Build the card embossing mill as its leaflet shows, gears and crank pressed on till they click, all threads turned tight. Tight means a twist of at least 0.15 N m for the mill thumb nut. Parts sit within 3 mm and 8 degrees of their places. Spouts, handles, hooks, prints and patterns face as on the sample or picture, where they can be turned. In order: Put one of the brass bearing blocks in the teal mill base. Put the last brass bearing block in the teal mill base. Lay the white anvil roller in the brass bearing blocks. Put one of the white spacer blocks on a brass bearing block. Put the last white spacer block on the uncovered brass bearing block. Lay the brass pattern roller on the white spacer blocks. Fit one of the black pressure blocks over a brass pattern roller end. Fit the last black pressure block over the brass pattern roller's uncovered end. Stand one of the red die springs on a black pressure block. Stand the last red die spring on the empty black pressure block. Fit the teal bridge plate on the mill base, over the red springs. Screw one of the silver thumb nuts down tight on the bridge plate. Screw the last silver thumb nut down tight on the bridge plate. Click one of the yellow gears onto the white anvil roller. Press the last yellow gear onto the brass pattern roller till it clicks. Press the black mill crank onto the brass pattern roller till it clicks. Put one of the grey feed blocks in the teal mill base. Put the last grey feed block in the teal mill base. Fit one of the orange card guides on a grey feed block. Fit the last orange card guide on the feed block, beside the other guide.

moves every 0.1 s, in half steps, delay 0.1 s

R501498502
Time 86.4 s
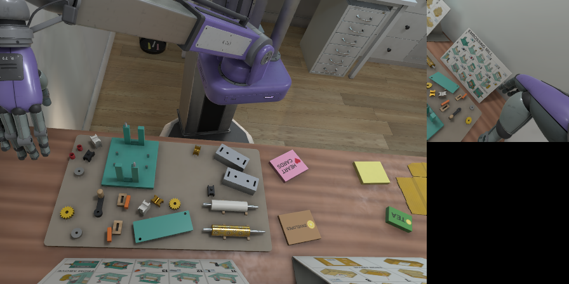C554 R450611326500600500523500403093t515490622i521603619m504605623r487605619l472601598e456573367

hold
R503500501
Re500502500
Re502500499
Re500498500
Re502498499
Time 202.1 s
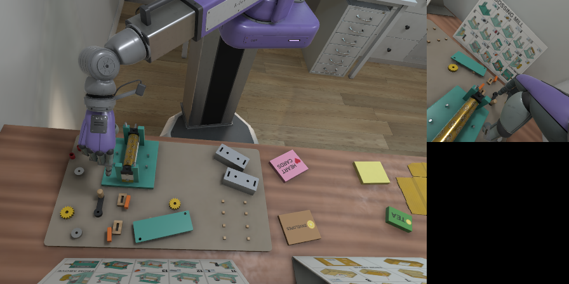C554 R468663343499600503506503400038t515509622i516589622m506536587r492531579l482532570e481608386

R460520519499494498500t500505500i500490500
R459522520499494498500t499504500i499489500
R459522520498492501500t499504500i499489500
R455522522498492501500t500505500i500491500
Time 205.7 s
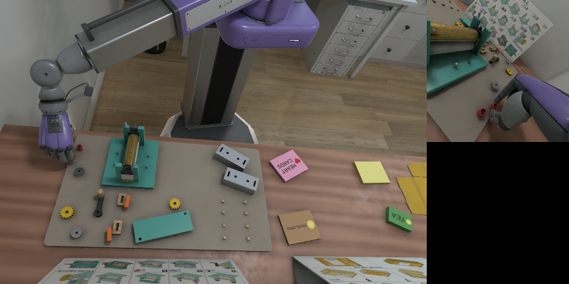C554 R437687356500600500523500403001t515535622i515566623m506537587r492532578l481533571e448631396

Rt500503500i500499500
Rt500503500i500498500
Rt500503501i500498500
Rt500503500i501496499
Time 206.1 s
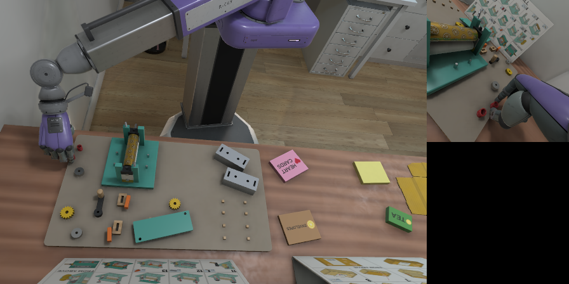C554 R437687356500600500523500403000t515538622i515565623m506537587r492532578l481533571e448631396

Rt500499500i500499500
Rt501505497i501494499m500499498r500499498l501500499
Rt501511495i501489498m500498496r500499496l501499496
Rt501515493i502485496m500498496l502499496
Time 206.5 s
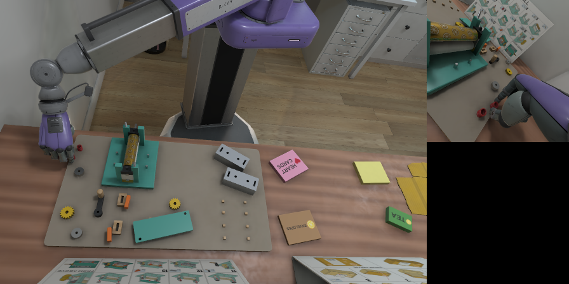C554 R437687356500600500523500403000t516538622i516563622m506536586r492531578l482532570e448631396

Rt501513494m500498496r500499496l502499496
Rt501515494i502486496m500498496r500499496l502500496
Rm500498496r500499496l501499496
Rm501499496r500499496l501499496
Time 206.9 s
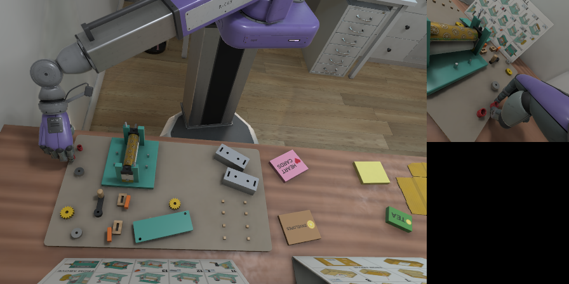C554 R437687356500600500523500403000t515539621i516562622m506534582r492530573l483531564e448631396

Rm501499496r500499496l501499496
R500486500m501499496r500499496l501500496
R501464502m500499496r500499496
R501434502i502485496m500499496r500499496l500500498
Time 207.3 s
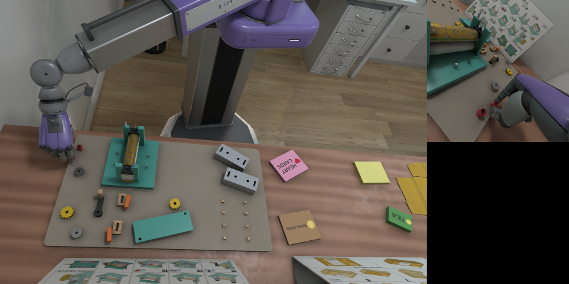C554 R437685356500600500523500403000t515540621i516562622m507533578r492529569l484530559e448628396

R502406499m500499496r500500496l500500498
R513396496t502514495m500499496r500500496
R534398488m500499496l500501499
R564424476499498498500
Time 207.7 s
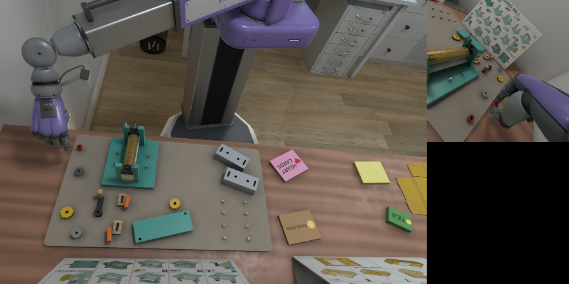C554 R439667356499600500523500403000t515540621i516562622m507532574r492528565l483530557e451611396

R594462464m500500497r500500498
R613488457497496499500
R619498456496496497500
R614500456496496497500
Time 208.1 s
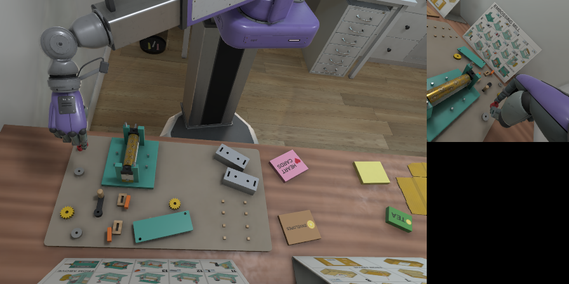C554 R458659348500600499525499403000t516540622i516562622m507532570r492528564l483531556e469607391

R607502460
R583510469499498498500
R547524482
R519526493
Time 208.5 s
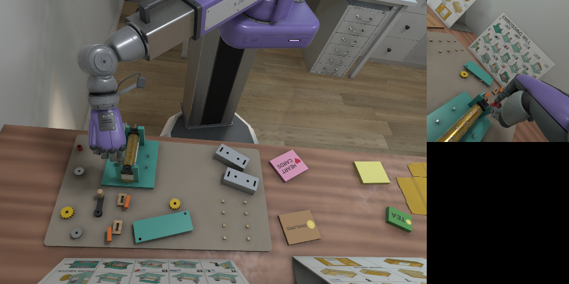C554 R477661341501600498526498403000t516540622i516562622m507532570r492528564l483531556e483609386

R504516500
hold
R500498500
hold
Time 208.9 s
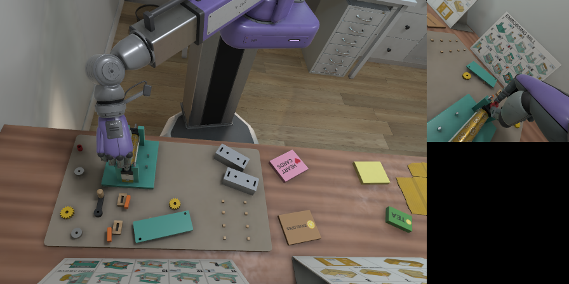C554 R478664341502600498526498404000t516540622i516562622m507532570r492528564l483531556e484611386

R500500500498500501500
R500506500497500504500
R501510502
R503510501499500503500
R500510500
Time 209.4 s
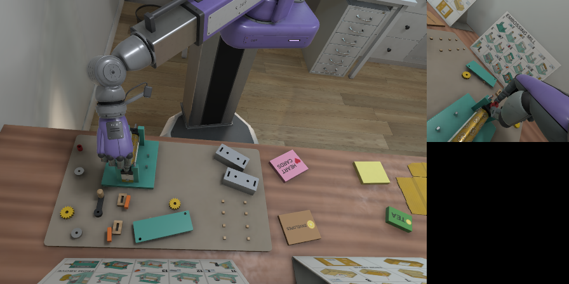C554 R478665340500600497526497404000t516540622i516562622m507532570r492528564l483531556e484612386

R500510500
R501508502
hold
R500498500
